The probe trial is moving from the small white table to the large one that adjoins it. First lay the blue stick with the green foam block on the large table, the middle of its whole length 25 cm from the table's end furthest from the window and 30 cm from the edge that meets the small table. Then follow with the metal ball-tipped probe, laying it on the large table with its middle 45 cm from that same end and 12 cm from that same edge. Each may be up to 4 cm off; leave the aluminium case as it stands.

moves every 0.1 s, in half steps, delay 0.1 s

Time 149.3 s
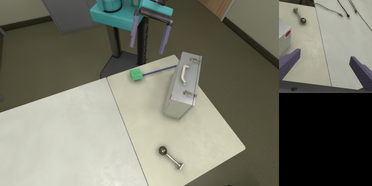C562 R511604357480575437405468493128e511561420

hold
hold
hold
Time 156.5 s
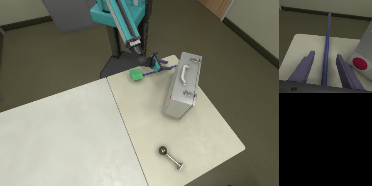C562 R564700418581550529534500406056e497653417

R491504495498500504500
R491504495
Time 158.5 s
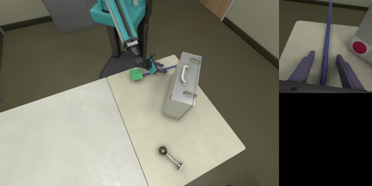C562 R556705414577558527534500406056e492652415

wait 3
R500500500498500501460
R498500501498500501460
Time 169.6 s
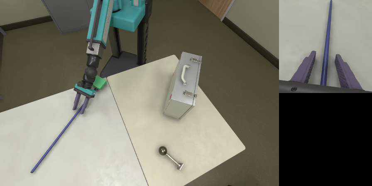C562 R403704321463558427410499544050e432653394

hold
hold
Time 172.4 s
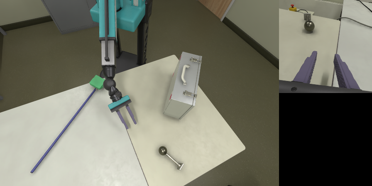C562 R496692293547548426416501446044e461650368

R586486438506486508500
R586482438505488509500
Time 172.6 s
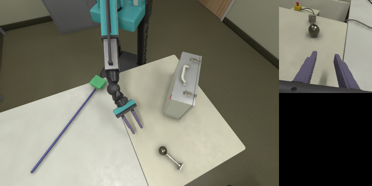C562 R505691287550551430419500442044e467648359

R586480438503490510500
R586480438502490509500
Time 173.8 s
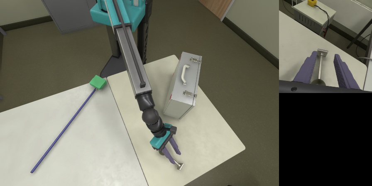C562 R552682252551564442435485426044e509633316

hold
hold
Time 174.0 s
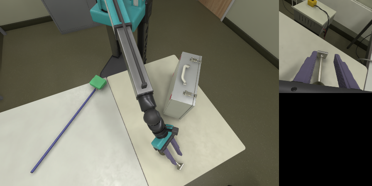C562 R553682251550564442435485426044e510633315

R499500498
hold
hold
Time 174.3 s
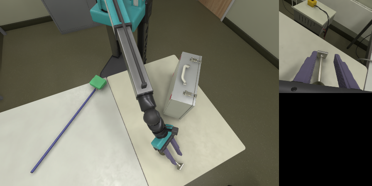C562 R553682251551564442435485426044e510633316

hold
R499500498
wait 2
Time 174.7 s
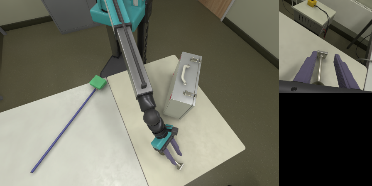C562 R553682251551564442434485426044e510633315

hold
R500504500
R500516500e500518500
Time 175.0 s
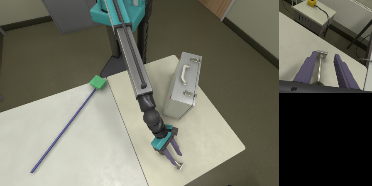C562 R553682251551564442434485426044e510633315

R500532500e500534500
R500540500e500540500
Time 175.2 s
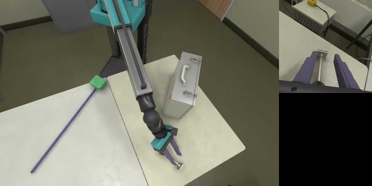C562 R553684251551564442434485426044e510634315

R500532500e498534501
R500518500
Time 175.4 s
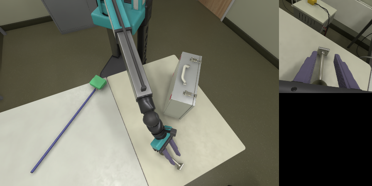C562 R553688251551564442434485426044e510639315

hold
R500502500
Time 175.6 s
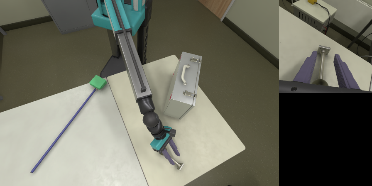C562 R553690251551564442434485426044e510641315

hold
hold
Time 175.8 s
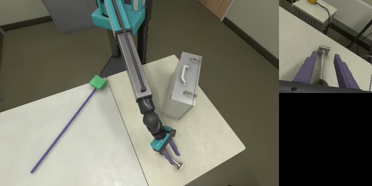C562 R553690251551564442434485426044e510641315

hold
R500512500500498500500
R500528500498496501500
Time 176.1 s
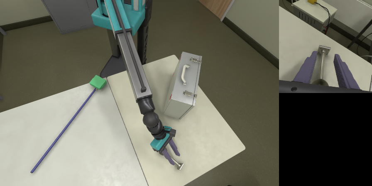C562 R553690251551564442434485426044e510641315

R499540498
R500544497500498500500
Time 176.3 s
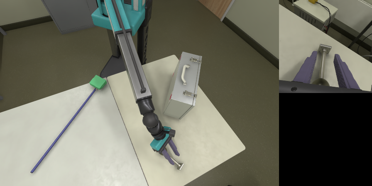C562 R553693251551564442436484425044e509644315

R500542497
R497534497500498500500
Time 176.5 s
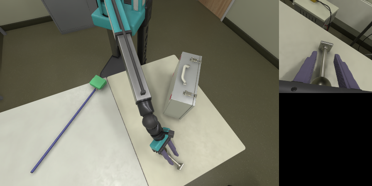C562 R553697251552564443436484425044e509648314

R497522497
R497516497
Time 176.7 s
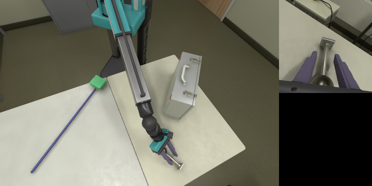C562 R553701251552564443437484424044e509651314

R499510498
hold
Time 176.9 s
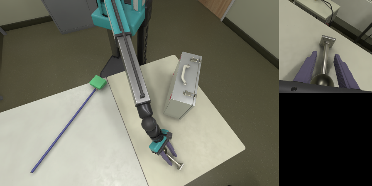C562 R552703250552564443437484424044e509653313

hold
R501500502500500500460
R500500500500500500460
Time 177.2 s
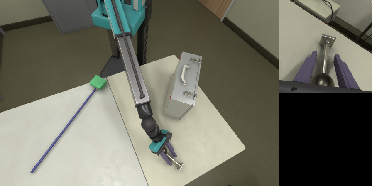C562 R552703250552564443437484424044e509653313

R500500500500500500460
hold
hold
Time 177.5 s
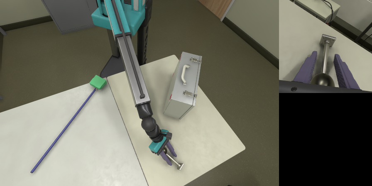C562 R552703250552564443437484424044e509653313

R500500500500500500475
hold
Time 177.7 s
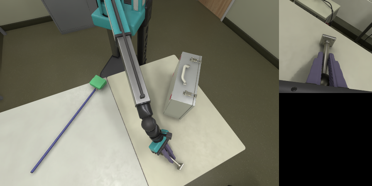C562 R552703250552564443437484424013e509653313

hold
R500496500
R500488500
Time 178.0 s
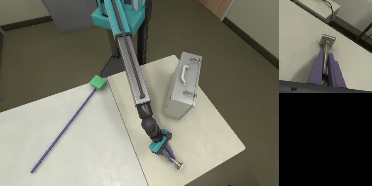C562 R552703250552564443437484424013e509653313

R500474500
R500458500
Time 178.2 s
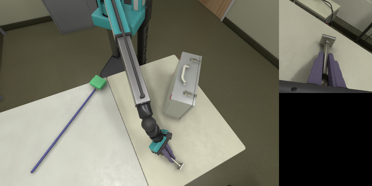C562 R552703250552564443437484424013e509653314

R498452501
R498454501
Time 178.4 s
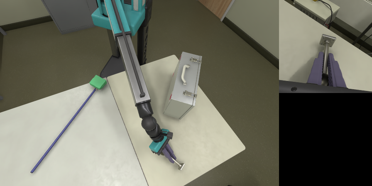C562 R552699250552564443437484424013e509650314

R498464501
hold
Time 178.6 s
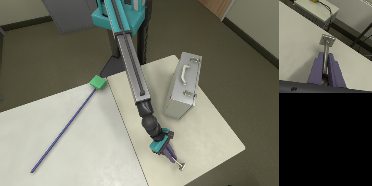C562 R552695250552564443437484424013e509646314

R498492501
hold
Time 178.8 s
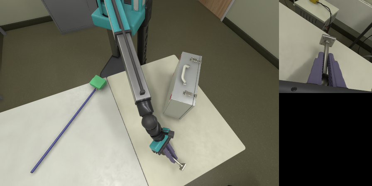C562 R552694250552564443437484424013e508644314

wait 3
R500494503
hold
R500494503
hold
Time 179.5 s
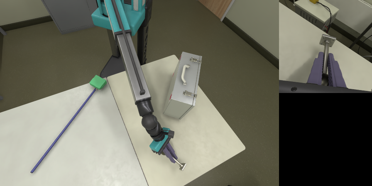C562 R552693250552564443437484424013e509644314

hold
R482484507502502496500
R465472511504506492500
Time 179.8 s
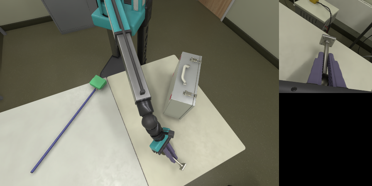C562 R552693251552564443437484424013e509644314

R442466518505508488500
R427470522505508488500
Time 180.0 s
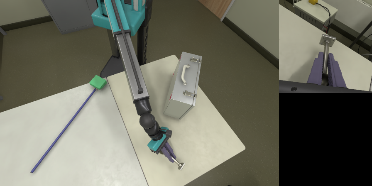C562 R549691251553562443435487425013e505643315

R407478526504510486500
R397486526504512486500
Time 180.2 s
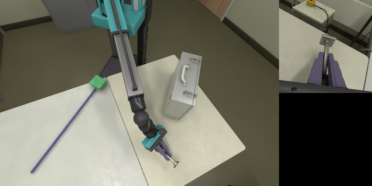C562 R542688254554561442432491427013e497641318

R391494526504512492500
R391500526502512496500
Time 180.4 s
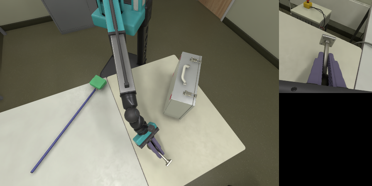C562 R531687256555559441429496430013e487641322

R391500529502512499500
R391498529501512502500
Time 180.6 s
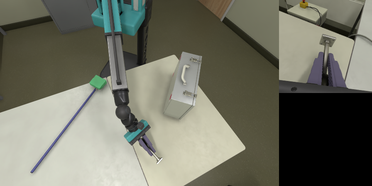C562 R520687259553558439426498433013e478642326

R390494527501512502500
R390494527501512502500
